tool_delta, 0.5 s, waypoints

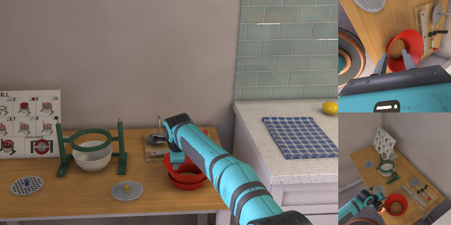R 20 750 1133, -4 87 49, -5 -49 87, 40. Camera 902, 0 44 90, 100 0 0

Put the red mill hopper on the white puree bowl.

R442461492500499500500
